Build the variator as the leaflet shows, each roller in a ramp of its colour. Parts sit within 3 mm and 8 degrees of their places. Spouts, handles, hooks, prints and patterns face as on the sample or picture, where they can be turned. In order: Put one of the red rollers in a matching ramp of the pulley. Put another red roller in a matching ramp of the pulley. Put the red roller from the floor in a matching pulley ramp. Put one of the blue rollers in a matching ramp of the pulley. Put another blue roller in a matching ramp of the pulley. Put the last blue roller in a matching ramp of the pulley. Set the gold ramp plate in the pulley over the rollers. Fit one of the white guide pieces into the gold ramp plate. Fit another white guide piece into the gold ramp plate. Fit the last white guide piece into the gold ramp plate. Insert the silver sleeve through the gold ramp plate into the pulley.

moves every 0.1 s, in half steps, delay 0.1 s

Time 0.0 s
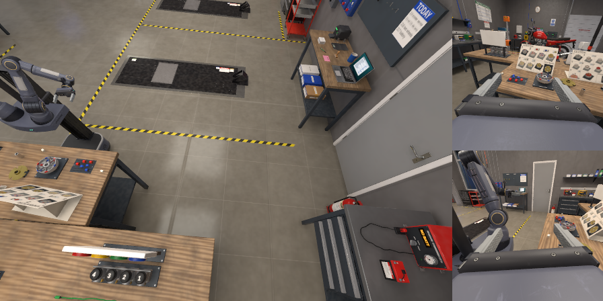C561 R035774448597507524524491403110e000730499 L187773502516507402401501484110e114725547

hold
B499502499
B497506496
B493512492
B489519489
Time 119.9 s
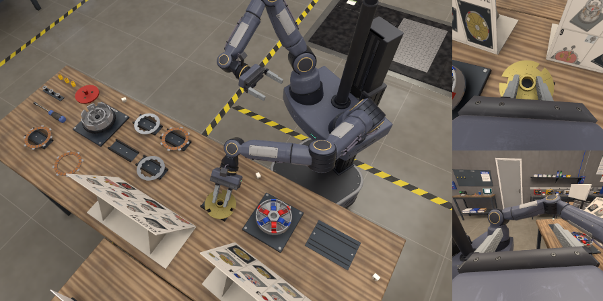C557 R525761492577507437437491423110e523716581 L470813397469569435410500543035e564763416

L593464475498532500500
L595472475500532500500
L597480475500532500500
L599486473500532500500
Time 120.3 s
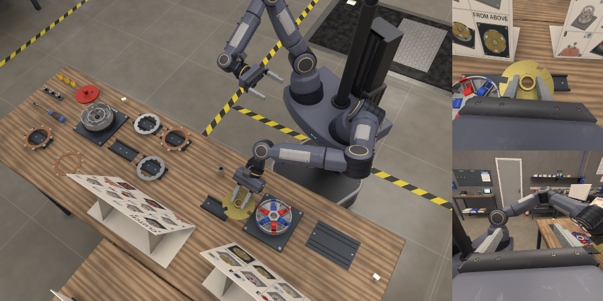C557 R525761492577507437437491423110e523716581 L490805391453569445424500565035e597752402

L599494475500532498500e632480486
L597502475500532498500
L597512475500532500500
L575516480500524502500
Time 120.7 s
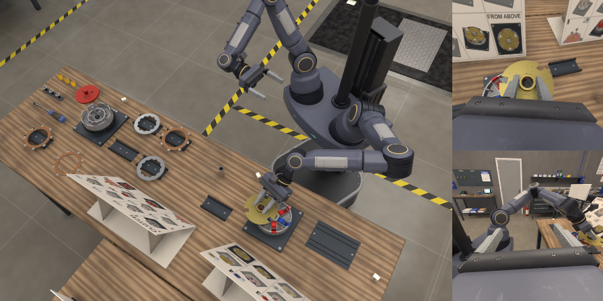C557 R525761492577507437437491423110e523716581 L508805386443569456439500579035e618749401

L540516489500512500500
L506510500
hold
hold
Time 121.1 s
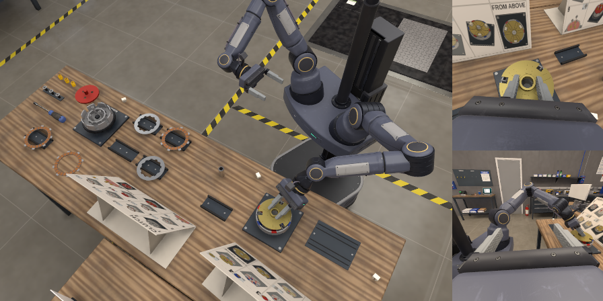C557 R525761492577507436437491423110e523716581 L518809384438569463448500585035e630749402

hold
hold
hold
L502500502
L502504502
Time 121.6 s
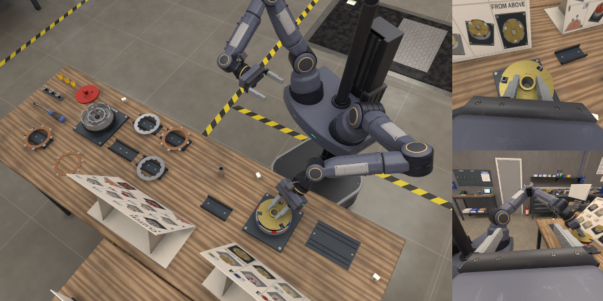C557 R525761492577507437437491423110e523716581 L518808384439569462448500585035e630749402

L502506502
L502506504
L502506504
L500506502
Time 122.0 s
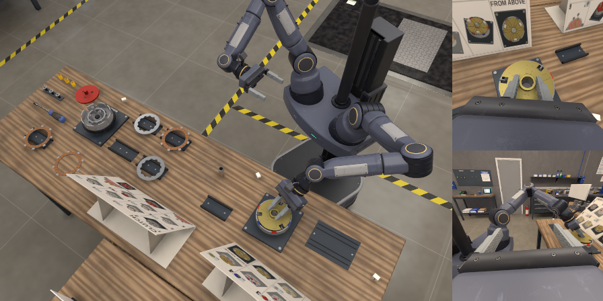C557 R525761492577507437437491423110e523716581 L518810384439569462448500585035e630750401

L500506502
L502506502
L502504502
hold
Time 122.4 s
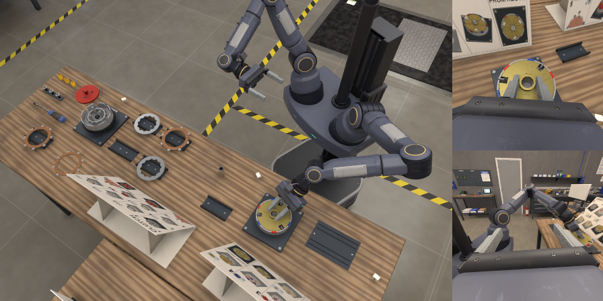C557 R525761492577507437437491423110e523716581 L518812384439569462448500585035e629751401

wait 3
L502498502500500500510
L502498502500500500508
hold
hold
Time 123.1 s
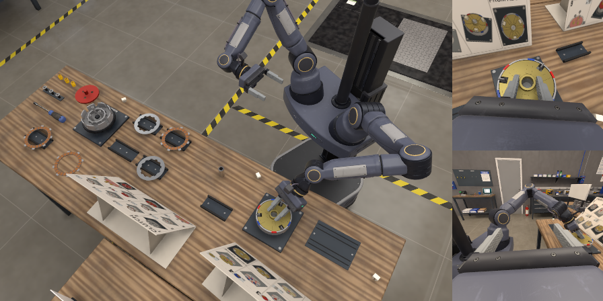C557 R525761492577507437437491423110e523716581 L518812384439569462448500585042e629751401

hold
hold
L502488502
L502468502e506490506
L495458524500502500500
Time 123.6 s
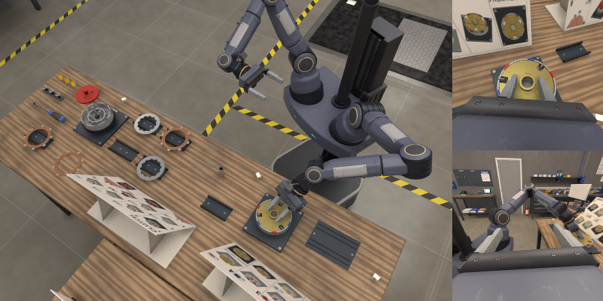C557 R525761492577507437437491423110e523716581 L518812384439569462448500585043e629751401

L486464564500506498500
L477476595500508498500
L475490607500508498500
L477502607502506498500e450496498
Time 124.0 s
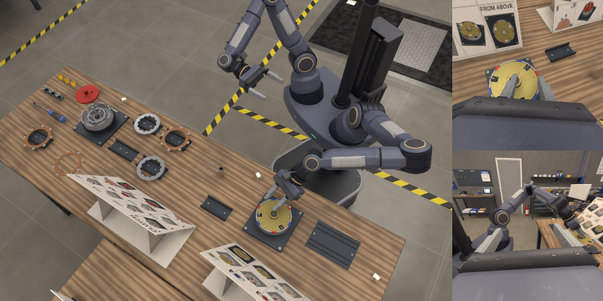C557 R525761492577507437437491423110e523716581 L515805395438570464451500587043e627746403

L477512607502506498500e442506494
L477522603502508498500e434510494
L477532601502508498500e426516496
L479548593502508498500e420528493
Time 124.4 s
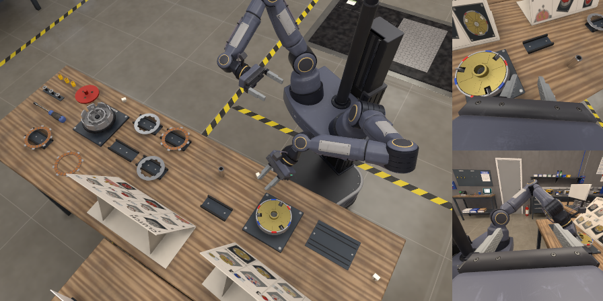C557 R525761492577507437437491423110e523716581 L509808419437571469456500590043e611747403

L483566582500508498500e420542491
L488558560500506498500e436540492
L495528528
L502506506
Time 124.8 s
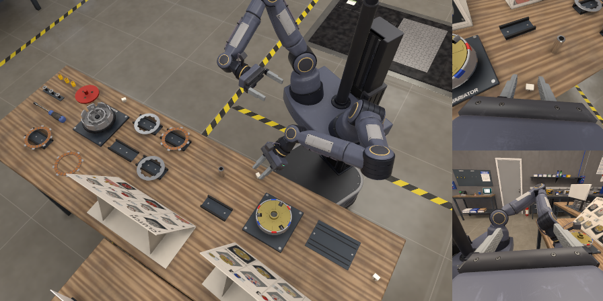C557 R525761492577507437437491423110e523716581 L505820434437572472460500592043e598753401

hold
L502498500
L502506502500502500491
L504522504
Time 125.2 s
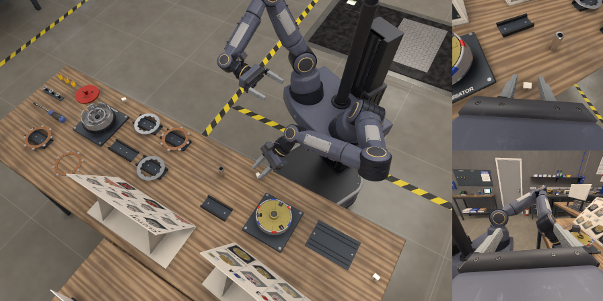C557 R525761492577507437437491423110e523716581 L505820434437572472460500592043e598754401

L504534502502502500500
L502532502
L502520502
hold
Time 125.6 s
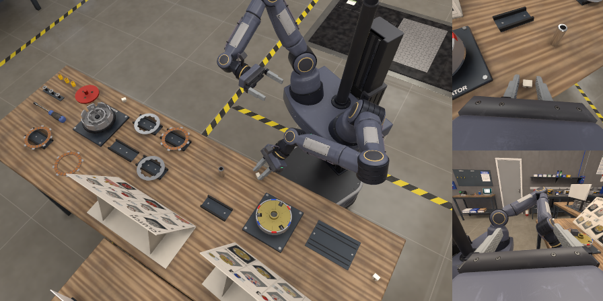C557 R525761492577507436437491423110e523716581 L506826434437573473461499592034e597758400

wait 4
L502500500500500500479
hold
hold
hold
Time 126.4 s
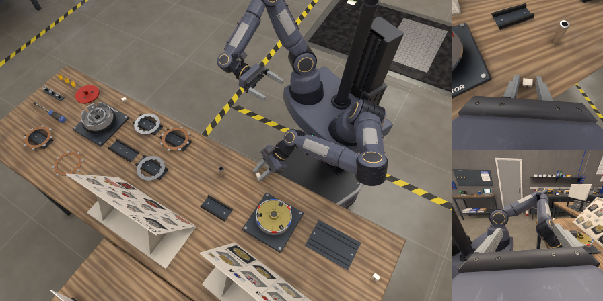C557 R525761492577507437437491423110e523716581 L506827434437573473461500592034e597758400

hold
hold
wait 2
L502490502
L502474500
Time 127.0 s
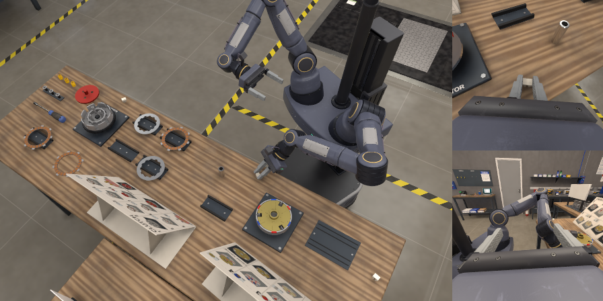C557 R525761492577507437437491423110e523716581 L506827434437573473461500592020e597758400

L506452492500492500500
L513430474500480500500e524454515
L523424455498472500500e533450517
L532430437498468500500e545450517
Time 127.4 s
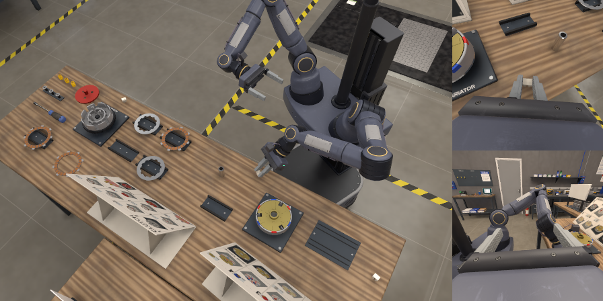C557 R525761492577507437437491423110e523716581 L507816431439573468453499588020e602749403

L538442427500468500500e552458516
L541454419500468500500e552468512
L543470415500468500500e548476510
L545482409498468500500e544484507
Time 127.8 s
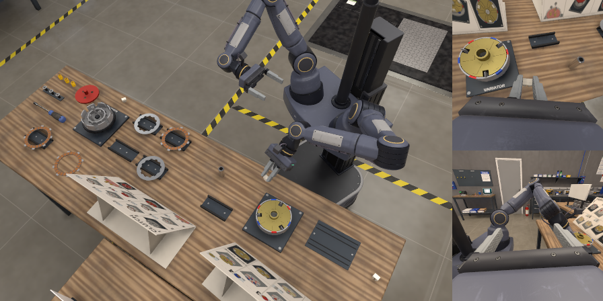C557 R525761492577507437437491423110e523716581 L514806418447573456436500577020e610743405

L545496411498468500500e536494503
L545508411500468500500e528500501
L536516433500474500500e516506497
L519516467
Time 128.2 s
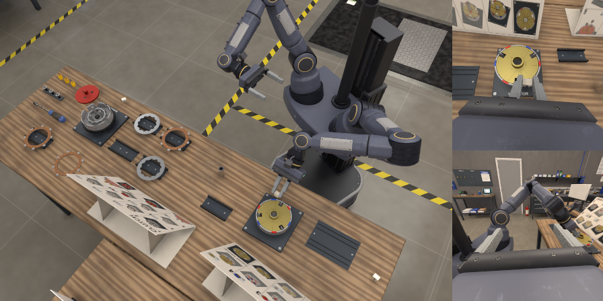C557 R525761492577507437437491423110e523716581 L523805399459573445420500560020e619741406

L504512492
hold
hold
hold
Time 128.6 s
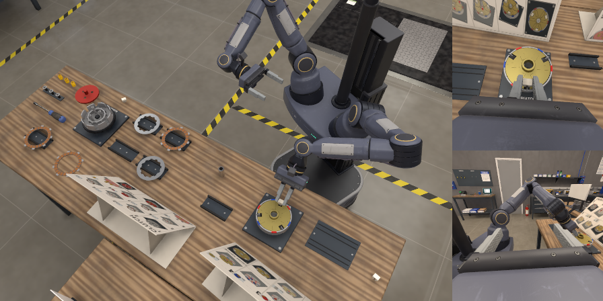C557 R525761492577507437437491423110e523716581 L525807394462573443417500556020e619742405

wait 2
L502502504
L504506504
L504508504
L502510502
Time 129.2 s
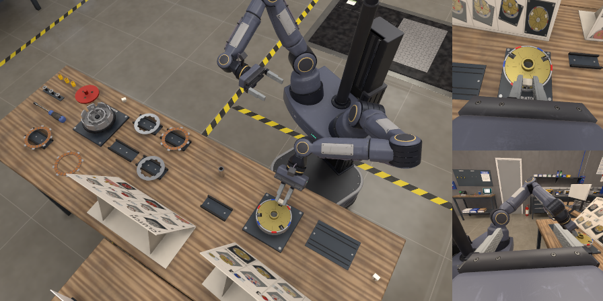C557 R525761492577507437437491423110e523716581 L526808394462573443417500556020e619742405

L500510502
L500510502
L502508502500500502500
L502508502498500502500
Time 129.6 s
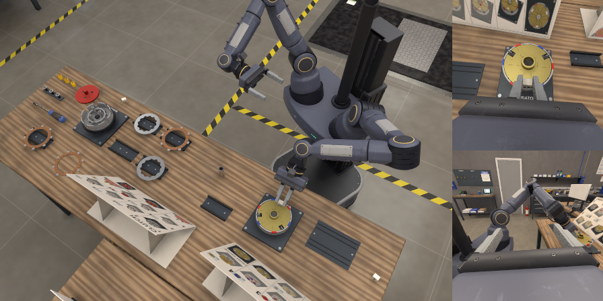C557 R525761492577507437437491423110e523716581 L525811395462573443417500556020e618743404

L502510502496500504500
L502512502494500504500
L504512502494500504500
L502514502496500504500
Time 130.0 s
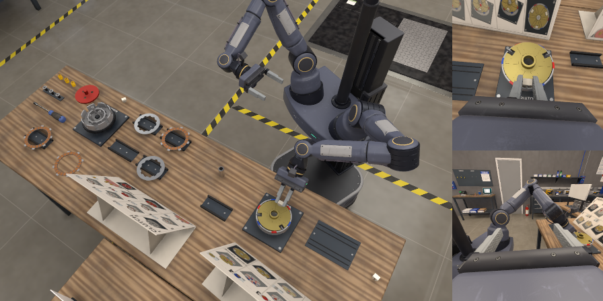C557 R525761492577507437437491423110e523716581 L526812395460570441417500556020e618744404

L502514502
L502518502
L500500500500500500500
L502500500502500498504
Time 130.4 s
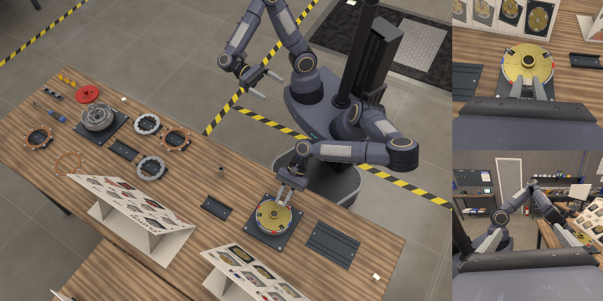C557 R525761492577507437437491423110e523716581 L526812395458566438417500556020e617745403

hold
hold
hold
hold
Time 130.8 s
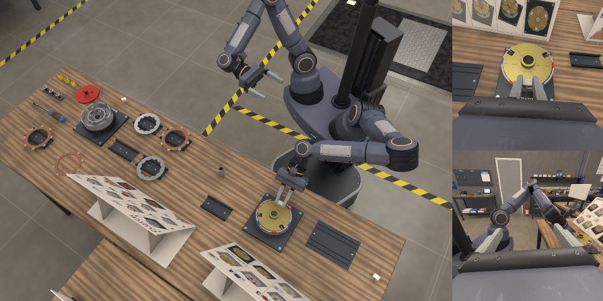C557 R525761492577507437437491423110e523716581 L525812395459567439417500556020e618744404

L502508500506500494500
L502514500512500490500
L502516500514500490500
L502514500512500492500
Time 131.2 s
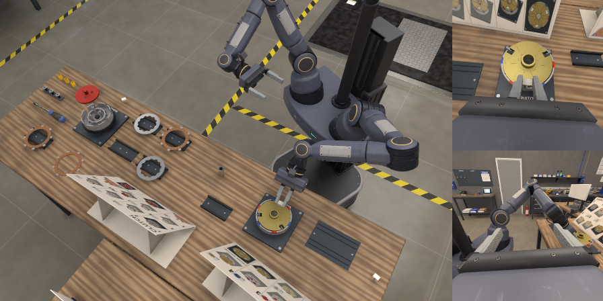C557 R525761492577507437437491423110e523716581 L525813395461571442417500556020e617744404

L502504500506500498500
L502496500500500502500
L502494500
L502494502498500502500
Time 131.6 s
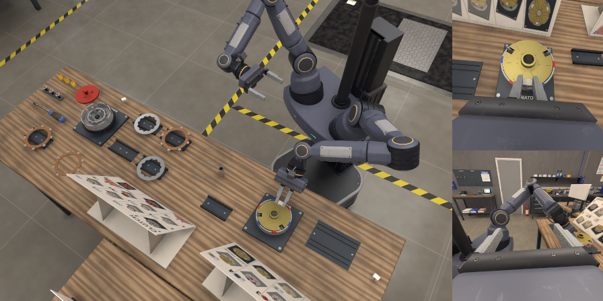C557 R525761492577507437437491423110e523716581 L525812395461573444417499556020e618744404

hold
L502496502
hold
hold
hold
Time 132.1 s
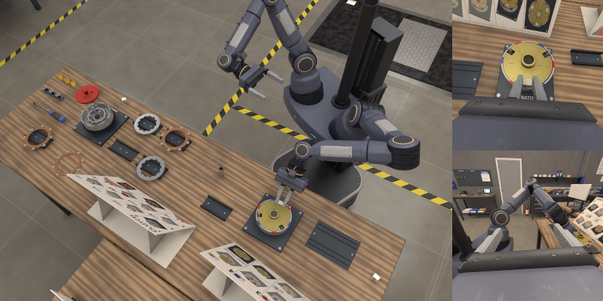C557 R525761492577507437437491423110e523716581 L526812395461573443417499556020e618743404

L502496502
hold
hold
L500498502500498500513
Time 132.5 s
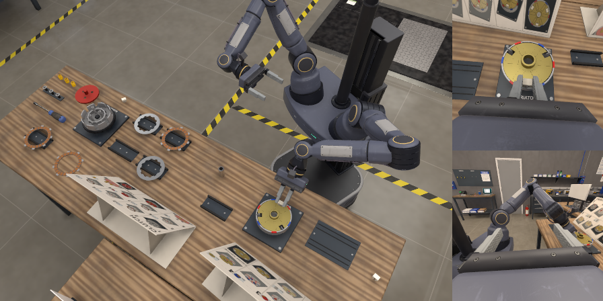C557 R525761492577507437437491423110e523716581 L526812395461573443417499556020e618743404

hold
hold
hold
hold
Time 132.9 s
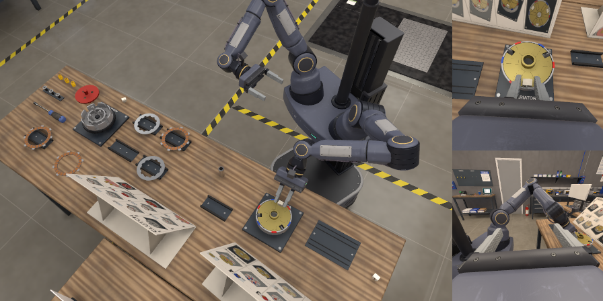C557 R525761492577507437437491423110e523716581 L525812395462573443417499555033e618743404

hold
L502494500
L502478502
L508464496
L535464473500504498500e553478518
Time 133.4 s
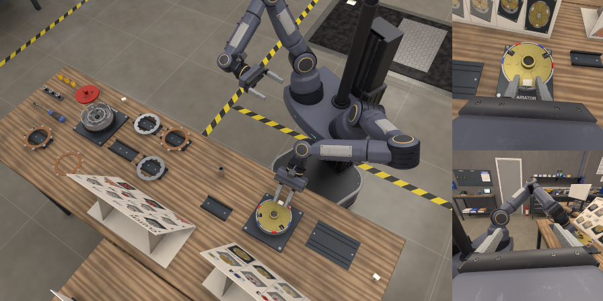C557 R525761492577507437437491423110e523716581 L525809395462573443417499555033e619741406

L566476446502506496500e589478525
L584486431504508496500e601480533
L584492431506508496500e595484535
L584496431506508496500e585492535
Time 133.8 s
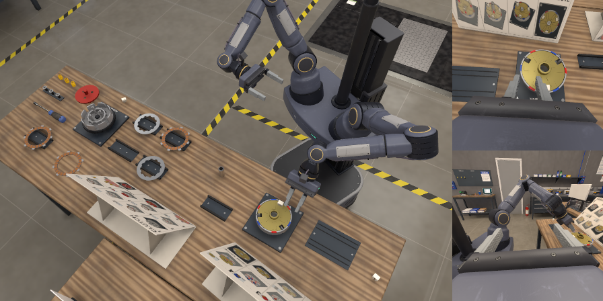C557 R525761492577507437437491423110e523716581 L537805385461574446419500558033e634737411

L584498429504508496500e579502530
L584500429504508496500e571514524
L586502427504508496500e568524516
L586506429504506496500e562534510
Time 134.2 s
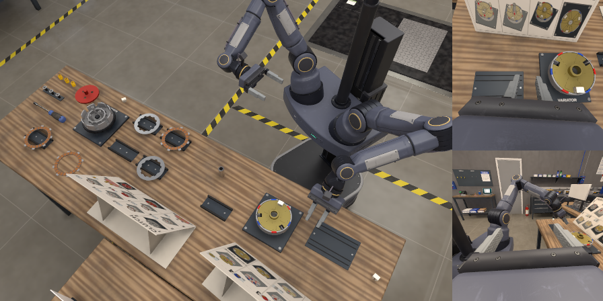C557 R525761492577507437437491423110e523716581 L554805370460578451422500563033e651737417

L584508431502506496500e556542506
L582510433502508496500
L582512431504508496500
L584516431504508494500
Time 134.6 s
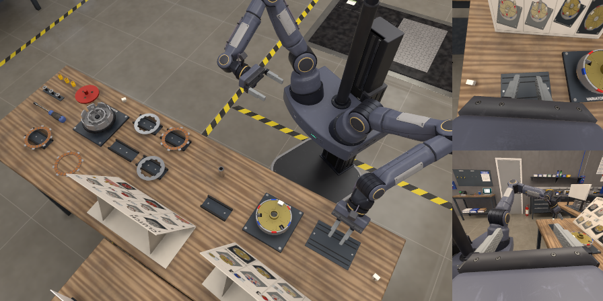C557 R525761492577507437437491423110e523716581 L572806355460580455426500567033e663746419

L582520433504508494500
L580524434502508496500
L580532434502508496500
L576544436502508494500
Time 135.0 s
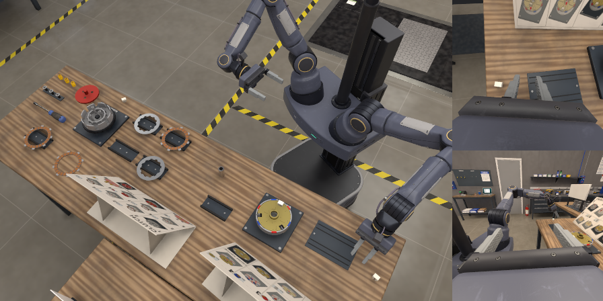C557 R525761492577507436437491423110e523716581 L589811340460583460429500571033e669757417

L568550444504506494500
L541534467502504496500
L516512491
hold
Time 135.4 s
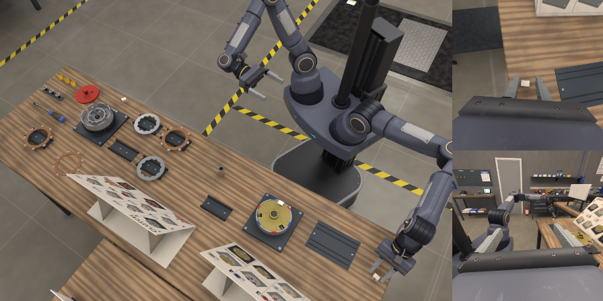C557 R525761491577507436437491423110e523716581 L603820329461585465433500574033e671768414

hold
hold
hold
L502514502
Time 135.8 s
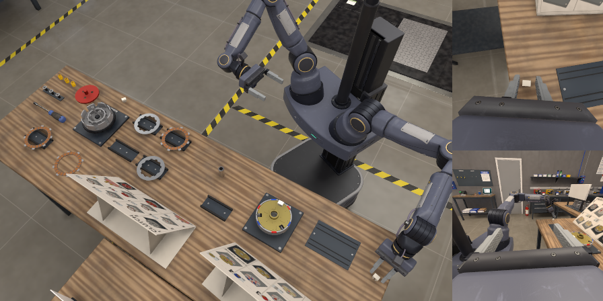C557 R525761492577507437437491423110e523716581 L602820329461585464433501574033e671768414

L504528502500502502500
L504532502
L502524502
L500514504
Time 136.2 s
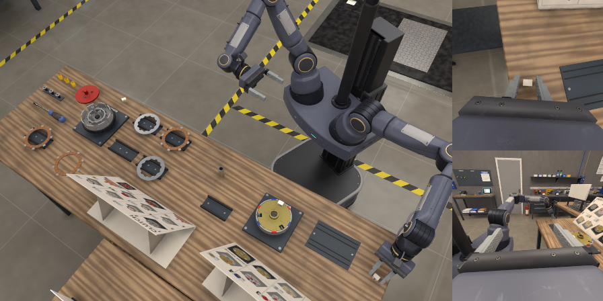C557 R525761492577507437437491423110e523716581 L603826329460585465434500575033e671771413

hold
L502498502
hold
L500496502500500500480
hold
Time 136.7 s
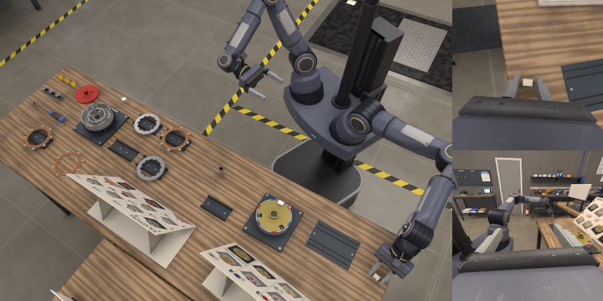C557 R525761492577507437437491423110e523716581 L603827329460585465434500575033e671772413

hold
hold
hold
hold
L502494502
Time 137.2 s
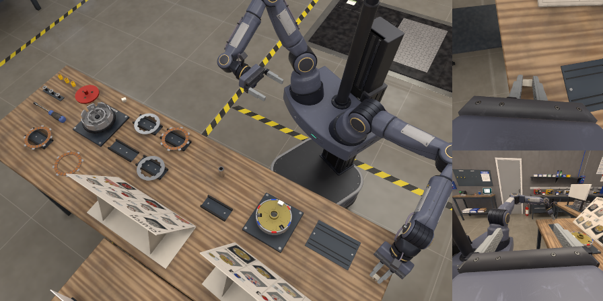C557 R525761492577507437437491423110e523716581 L603827329460585465434500575020e671772413

L502482502
L496466506500500500504
L469448521500508500500e492482498
L439436538500518500500
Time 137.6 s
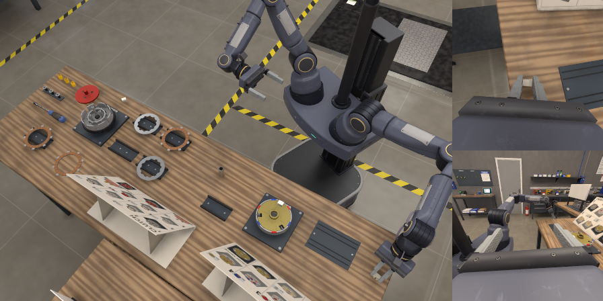C557 R525761492577507437437491423110e523716581 L602823329460585465434500575020e671770414

L418438549500522500500
L414452553500522500500
L410460557500522500500
L406466559500522500500
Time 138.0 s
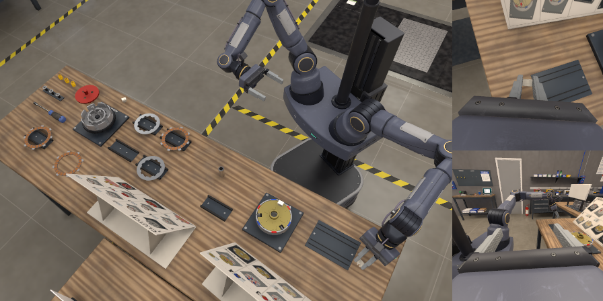C557 R525761492577507437437491423110e523716581 L583811340455585472448500585020e665763411

L406472557500522500500
L406478557500522500500
L404482559500522502500
L404484559500522502500
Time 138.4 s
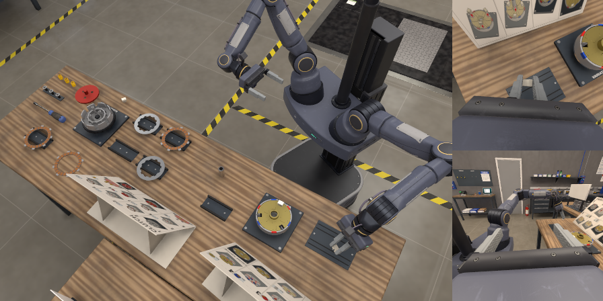C557 R525761492577507437437491423110e523716581 L562806352451585480462500593020e657761407

L404486559500522500500
L406488557500520500500
L404492559500520500500e437508472
L404494559500522502500
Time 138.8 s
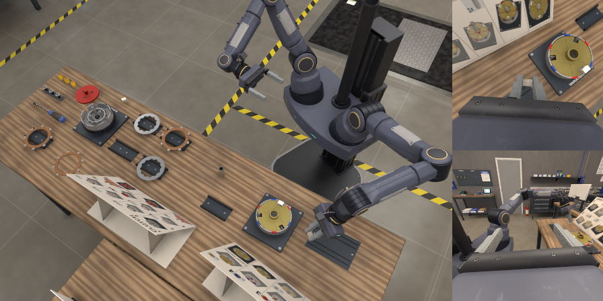C557 R525761492577507437437491423110e523716581 L545804362449585487475500597020e648760402

L404496559500522502500
L404496559500522500500
L404498559500522500500
L406502557500522500500
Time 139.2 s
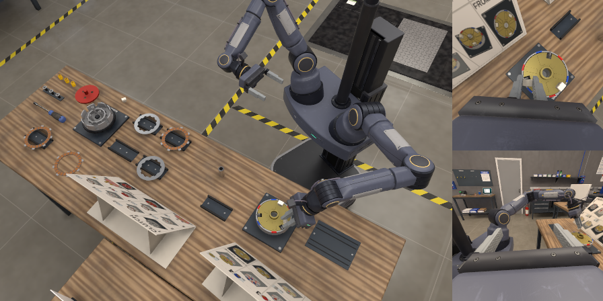C557 R525761492577507436437491423110e523716581 L524804374447585496491500600020e633762397

L406508557498522502500
L412512553498520502500
L447514534
L482512513500504500500
